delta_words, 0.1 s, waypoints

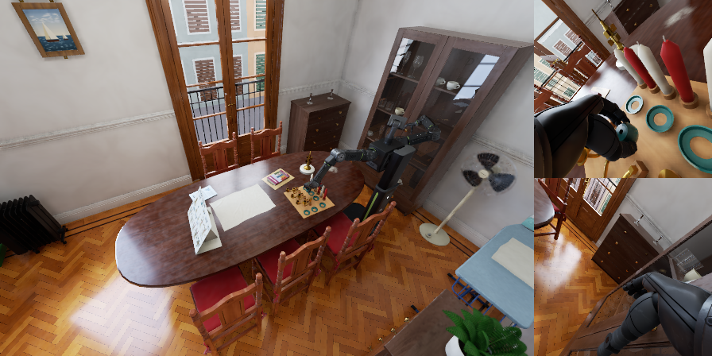R 1537 1153 2125, 0 100 0, -52 0 85, 81, tips 13 -10 103, 18 89 104, 3 90 105, -11 90 102, -24 88 86. L 416 1413 1452, -1 100 0, 22 0 -98, 26, tips 12 -20 104, 20 -58 105, 5 -58 105, -8 -34 48, -18 -35 43. Base. Camera 1497, 2 66 75, 100 -3 0

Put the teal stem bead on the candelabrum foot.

R down 1 away 1 tipaway 0 L right 18 up 89 away 132 tipaway 0 close 14t501485496i499507498m500507498r500500500l500499500 B500500500
